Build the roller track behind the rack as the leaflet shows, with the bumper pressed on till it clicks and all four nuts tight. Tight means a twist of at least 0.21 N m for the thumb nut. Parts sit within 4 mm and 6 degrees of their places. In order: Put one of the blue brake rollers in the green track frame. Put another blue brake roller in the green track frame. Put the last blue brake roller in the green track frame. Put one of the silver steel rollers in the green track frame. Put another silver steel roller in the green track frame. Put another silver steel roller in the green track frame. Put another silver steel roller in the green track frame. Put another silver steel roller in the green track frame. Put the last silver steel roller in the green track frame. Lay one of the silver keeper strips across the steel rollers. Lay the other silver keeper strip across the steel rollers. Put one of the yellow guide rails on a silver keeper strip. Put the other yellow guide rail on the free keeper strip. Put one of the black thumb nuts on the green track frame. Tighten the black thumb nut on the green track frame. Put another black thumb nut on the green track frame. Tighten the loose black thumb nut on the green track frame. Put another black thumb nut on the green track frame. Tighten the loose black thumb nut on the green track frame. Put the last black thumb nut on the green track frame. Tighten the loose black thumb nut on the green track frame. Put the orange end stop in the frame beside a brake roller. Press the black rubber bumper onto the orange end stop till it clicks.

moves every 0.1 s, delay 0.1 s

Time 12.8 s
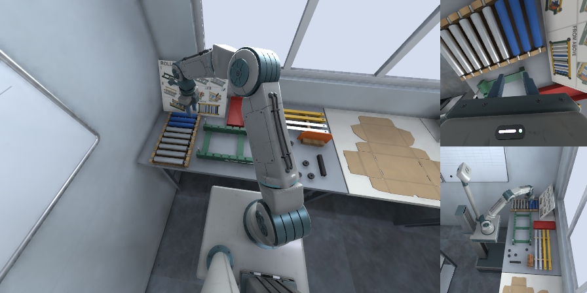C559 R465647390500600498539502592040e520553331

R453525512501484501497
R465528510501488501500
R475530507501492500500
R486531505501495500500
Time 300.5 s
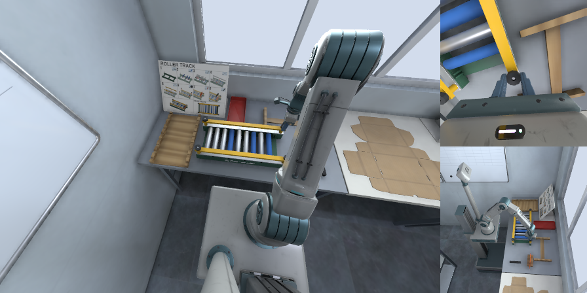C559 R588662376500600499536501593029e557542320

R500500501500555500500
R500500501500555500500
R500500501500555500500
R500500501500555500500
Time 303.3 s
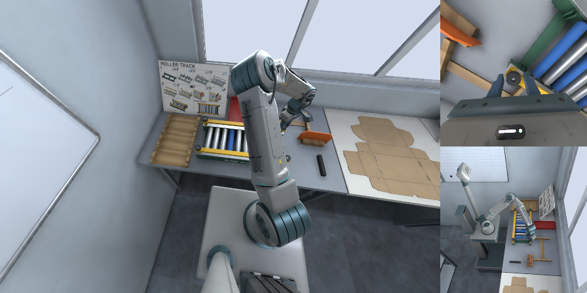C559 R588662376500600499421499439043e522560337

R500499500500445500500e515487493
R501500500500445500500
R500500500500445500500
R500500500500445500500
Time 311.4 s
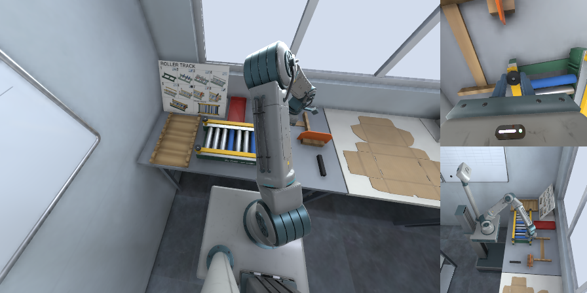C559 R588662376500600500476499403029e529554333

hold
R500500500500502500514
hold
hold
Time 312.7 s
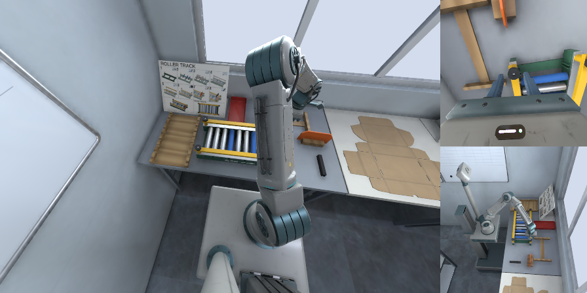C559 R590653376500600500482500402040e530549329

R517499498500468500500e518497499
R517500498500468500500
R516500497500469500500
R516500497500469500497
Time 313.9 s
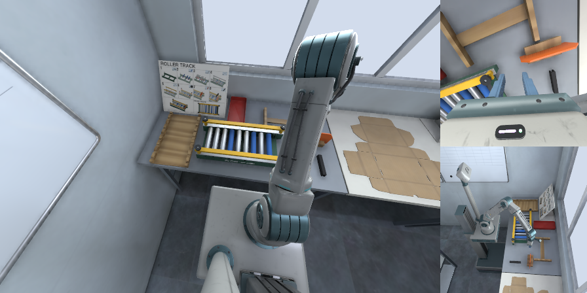C559 R610651373500600499593500464035e553545325

R516500498500469500500
R516500497500469500500
R517500498500468500500
R517500498500468500500
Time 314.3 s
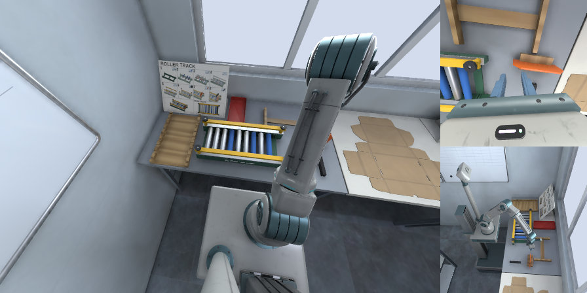C559 R617651371500600499600500509032e561545323

R517500498500468500500
R516500497500468500496
R516500497500468500500
R517500498500468499500e514503497
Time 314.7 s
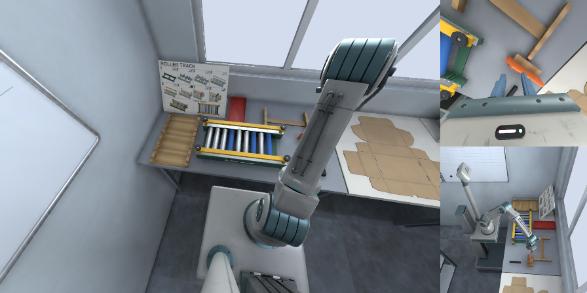C559 R624651370499600499585501553028e569545321

R517500498500469499500e513503497
R516500498500469500500e514503496
R514500498500471500500
R513501498500475500500
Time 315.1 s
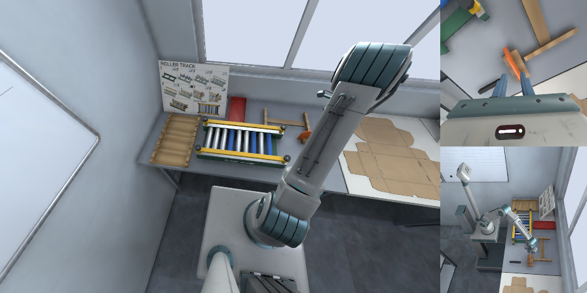C559 R631651369500600499553501585028e575547319

R510505499500480500500
R508511499500485500497
R505517499500491500500
R503519499500495500500
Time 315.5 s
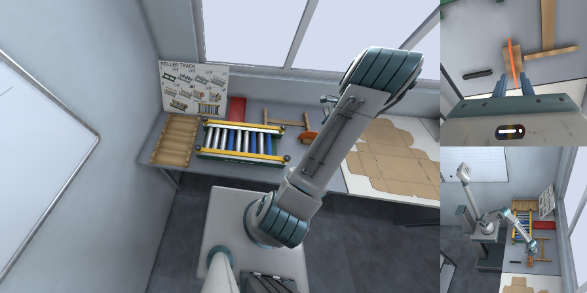C559 R635653369500600499524501597028e580549318

R501517500
R500513500
R500507500
hold
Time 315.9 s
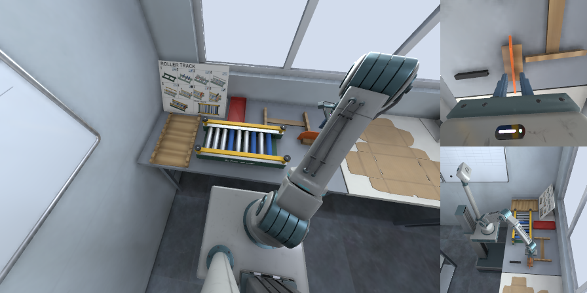C559 R636660369500600499520501598025e582552320

hold
R500506499
R500513499500499500500
R501517499
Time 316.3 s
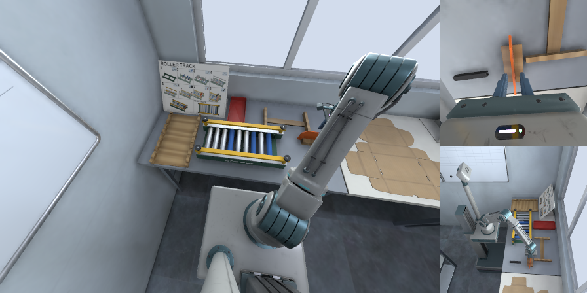C559 R636662368500600499520501598025e583552320

R501517499
R500517500
R499516500
R499514500
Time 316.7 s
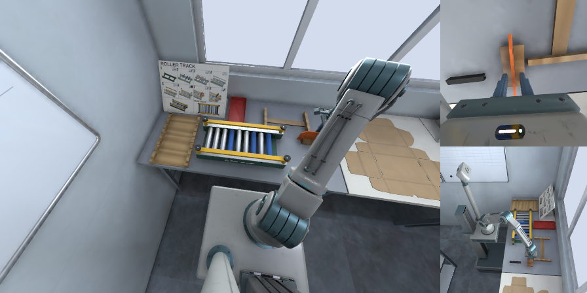C559 R636670368500600499519501598025e585555322

R500510500
hold
R500502500501500500475
hold
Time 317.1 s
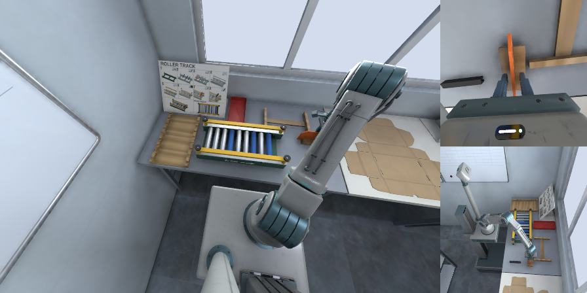C559 R636673368500600499519501598020e586558323

hold
hold
R500498500
R500492500
R500484500
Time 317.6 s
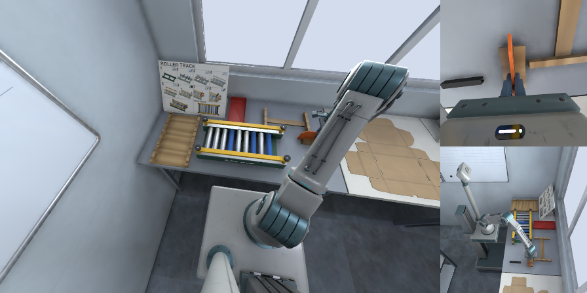C559 R636673368500600500519500598005e586557323

R500478500
R500474500
R500466500e489486493
R498456499500501500500
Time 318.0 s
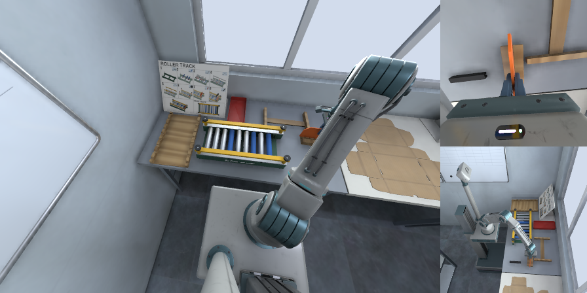C559 R636664368500600500519500598005e584553320

R490449498500506500500
R481449495499513500500
R468466492499522500500
R459485490500529500500
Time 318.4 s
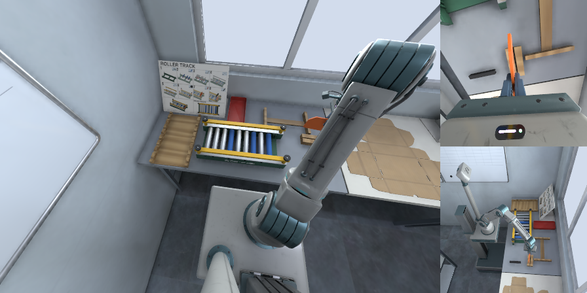C559 R631644367500600500532500595005e576544315

R454497488500532500500
R454499488500532501500
R453499489500532501500
R454499489500533501500
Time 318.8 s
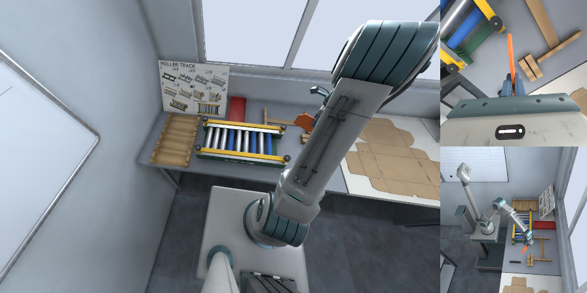C559 R614642363500600500566500575005e563535309

R453500488500533500500
R454500488500532500500e470489487
R454500489499532501500
R456499490499531501500
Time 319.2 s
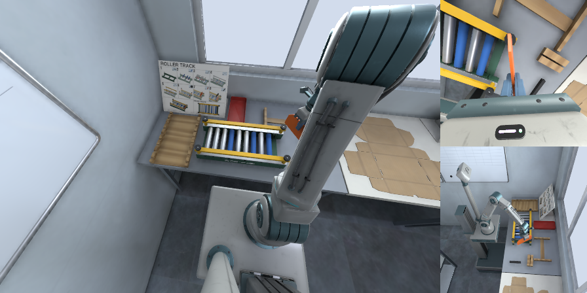C559 R595642358501600500593499536005e550530304

R461499490500528500500
R467500491500523500500
R475503493500517501500
R483507496500512501500
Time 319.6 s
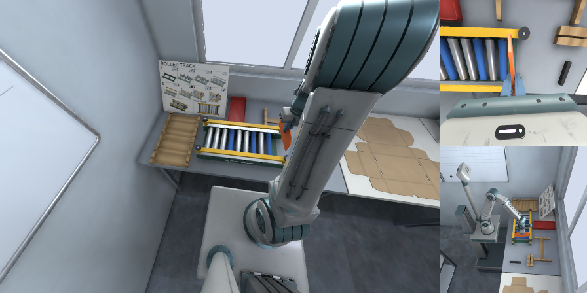C559 R577642354500600499600499494005e542526298

R492511498500507500500
R497513499
R500511501
R500508500
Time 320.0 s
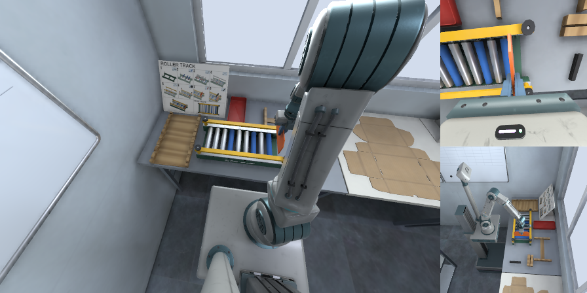C559 R574647353500600499599500485005e540527299

R500505500
R500504500
R500502500
hold
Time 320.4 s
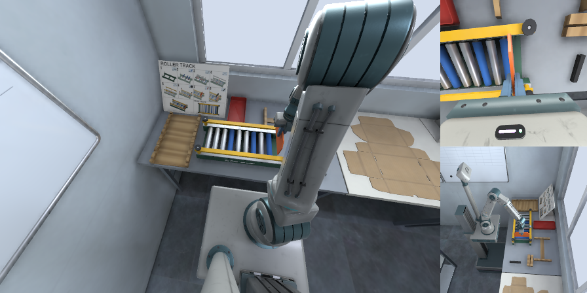C559 R574649354500600499599500486005e541528301

hold
hold
R502500499
R505501499
R506501498
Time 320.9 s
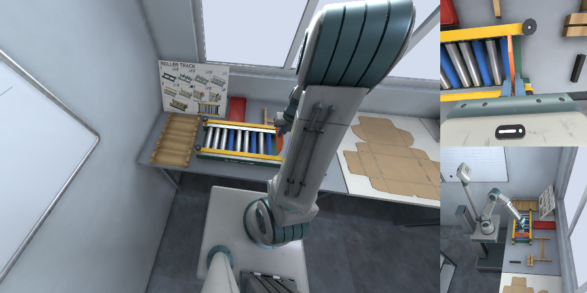C559 R574649353500600499599500486005e541528301

R506501499
R504502499
R503504499
R502505499
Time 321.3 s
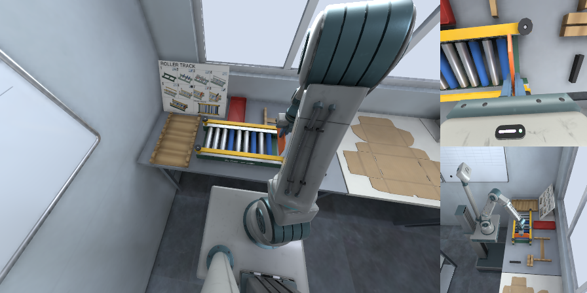C559 R576650353500600499599500485005e542528302

R501505499
R501505500
R500505500
R500505500
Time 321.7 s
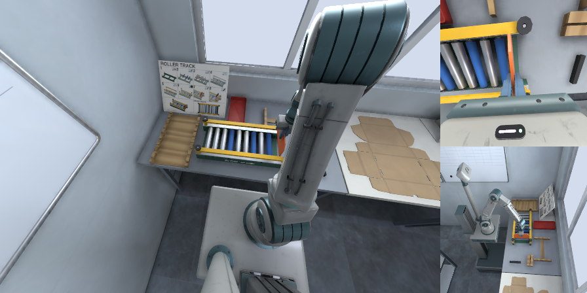C559 R577653353500600499599500485005e542529304

R500505500
R500506500
R500506500
R500505500
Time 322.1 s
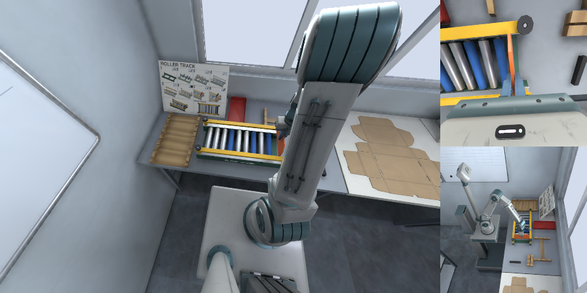C559 R577655353500600499599500485005e543530306

R500505500
R500505500
R500505500
R500505500
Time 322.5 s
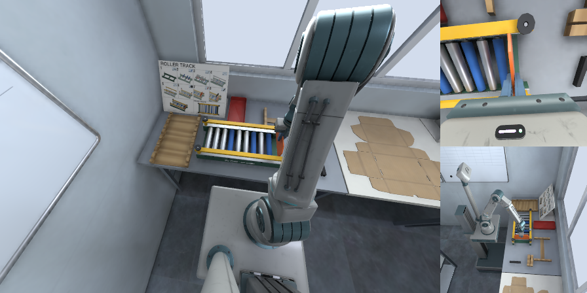C559 R577658353500600499599500485005e543531307

R500505500
R500505500
R500505500
R501506499
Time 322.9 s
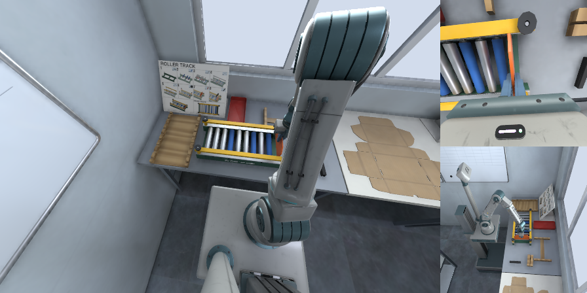C559 R577660353500600499599500486005e543532309

R500506499
R500505500
R500505500
R500505500
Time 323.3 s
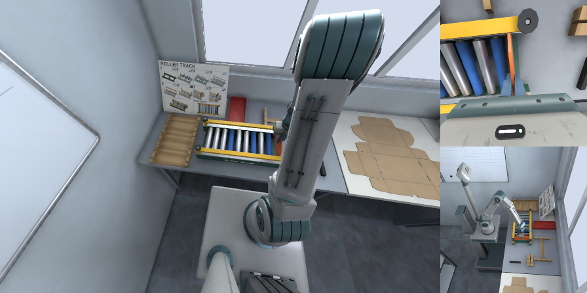C559 R577663353500600499599500485005e544533311

R500505500
R500505500
R500506500
R500506500
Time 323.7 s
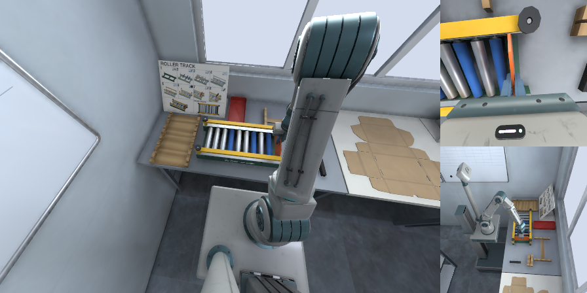C559 R577665353500600499599500486005e545534313

R500505500
R500505500
R500505500
R500505500
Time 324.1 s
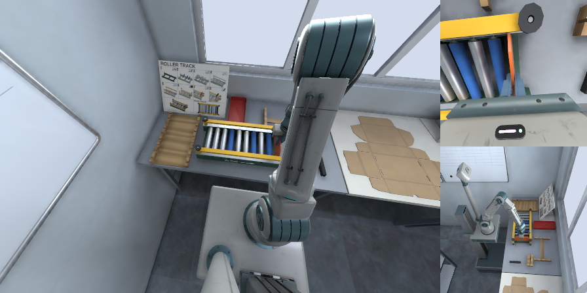C559 R577667353500600499599500485005e545536315

R500505499
R500505499
R500505500
R500505501
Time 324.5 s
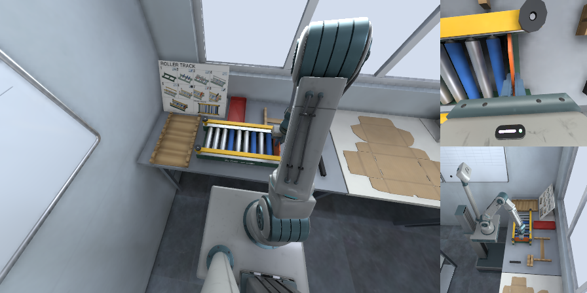C559 R577670353500600499599500485005e546537316

R500505500
R500506500
R500499500
hold
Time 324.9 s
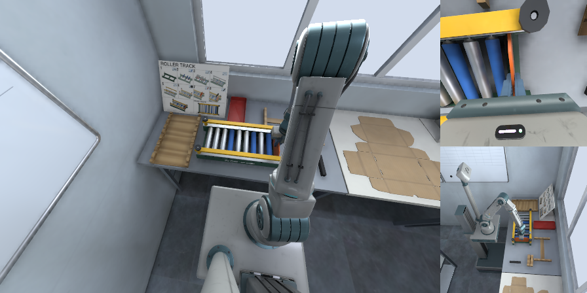C559 R577672353500600499599500485005e547538318

hold
hold
hold
hold
R500500500500500500517
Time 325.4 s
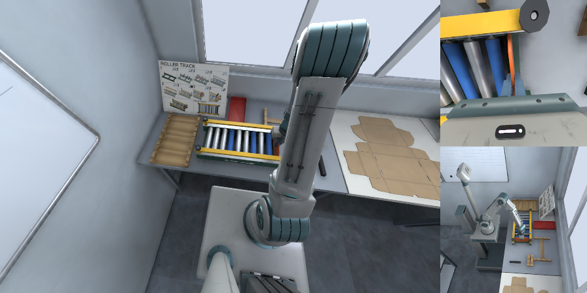C559 R577671353500600499599500485005e547538317

hold
hold
hold
R500496499
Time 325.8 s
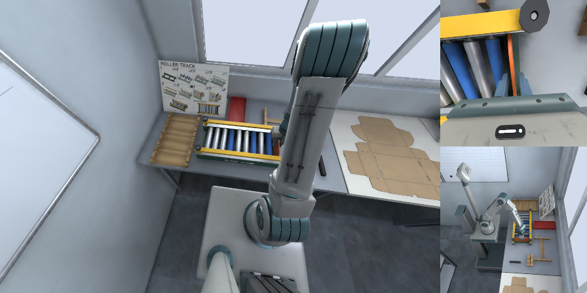C559 R577671353500600499599500485022e547538317

R500488499
R500477500
R500463500
R506456497500500500503
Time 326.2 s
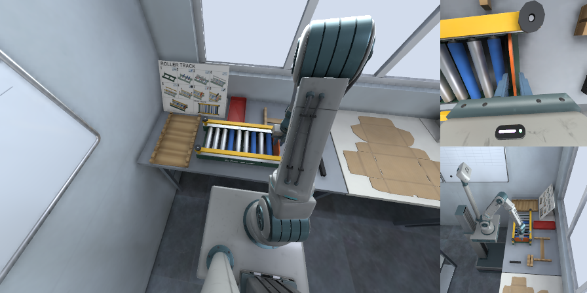C559 R577667353500600499599500485022e545535314

R522461491
R540474485
R553488480
R558497477500500500504
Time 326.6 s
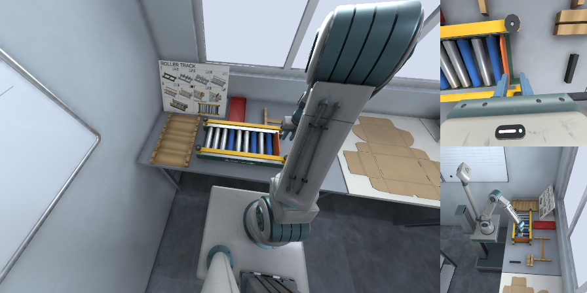C559 R585651350500600500599500485025e547529303

R559501477
R559500477
R558500477e527509507
R555501478499501500503
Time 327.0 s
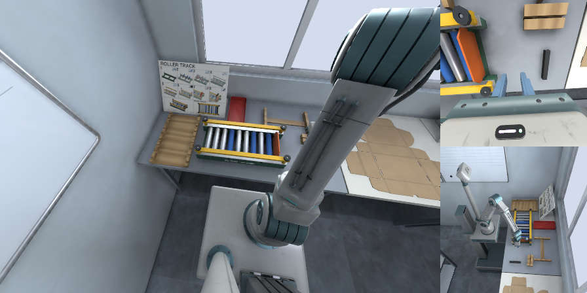C559 R609650340500600500599500486029e558530303

R547505482
R538509486
R526513489
R517516493
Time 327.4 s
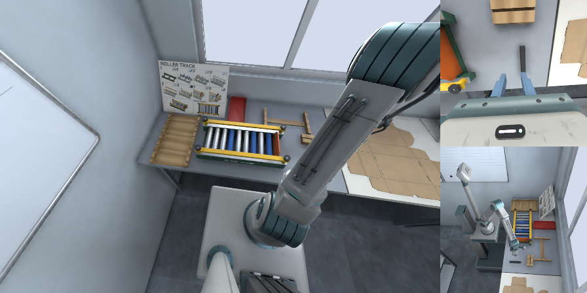C559 R629652332499600499599501485032e569535306

R511518496
R508518497
R505519497
R503519499
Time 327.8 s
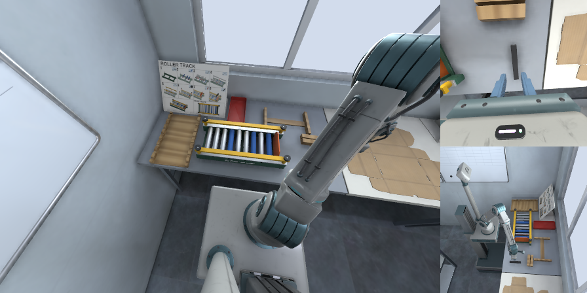C559 R635660329499600499599501485032e575539309

R501520500
R501520500
R500520500
R500519500
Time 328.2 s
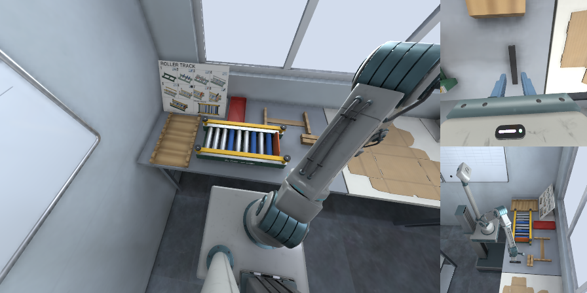C559 R635667329499600499599501485032e580543311

R499516500
R499511500
R500505500
hold
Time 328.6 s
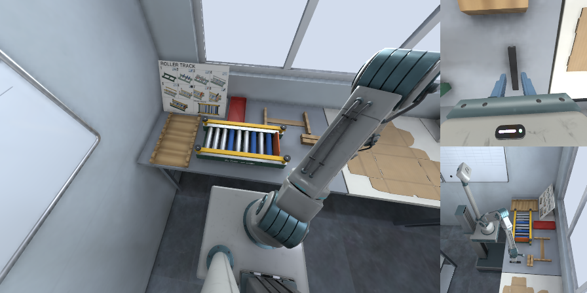C559 R635674329499600499599501485032e583547313

R500500500
hold
R500503500
R501510500
R501516500
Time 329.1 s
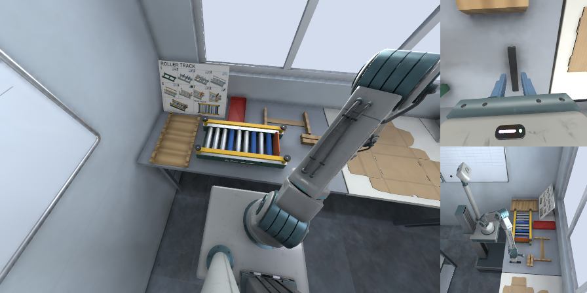C559 R635676329500600499599500485032e584547314

R500519500
R500517500
R500514500
R500510500
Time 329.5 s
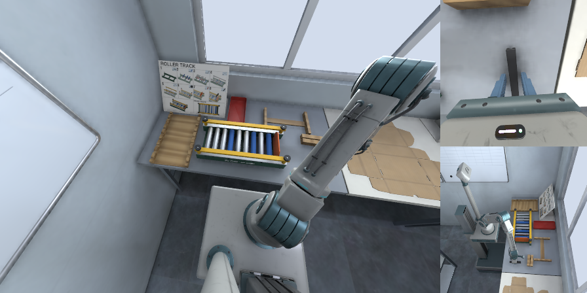C559 R635683329499600499599501485032e587551316

hold
R500501499500500500468
hold
R500500500
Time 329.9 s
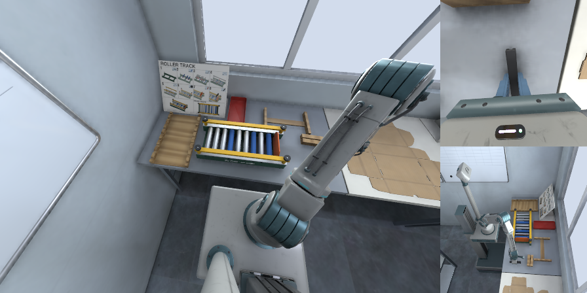C559 R635685329499600499599500485017e589553316

hold
R499496500e496498501
R500487500e491493499
R500474500e485485494
R500458500e479476488
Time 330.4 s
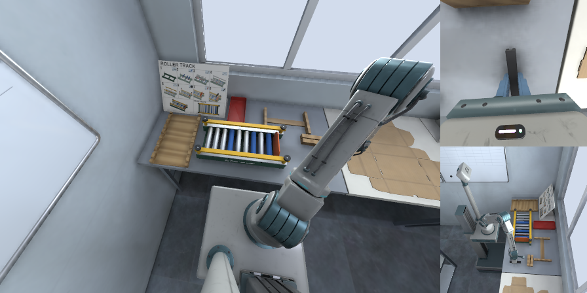C559 R635683329499600499599500485017e587551316

R497446501e472470484
R491440503500500500500e466468481
R479446508
R460463515
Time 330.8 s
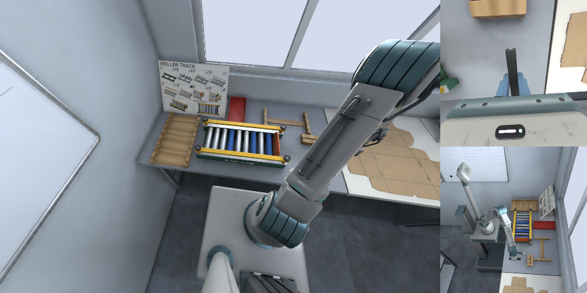C559 R634663329500600500599500485017e576540310

R445481521
R438493524
R437498524
R437500523
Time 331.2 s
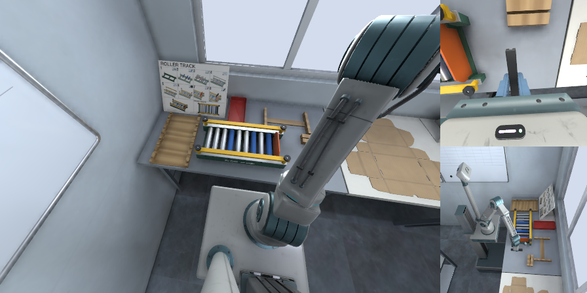C559 R614652337500600499599500485017e560532304

R438501523500499501500
R440500523
R445500521e473498499
R454500517
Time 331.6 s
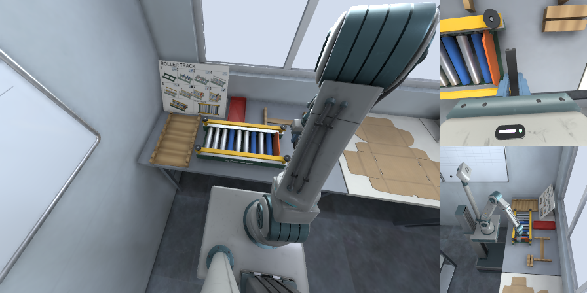C559 R588652347500600499599500485017e548529303

R465502513
R480508508
R490512504
R496512502
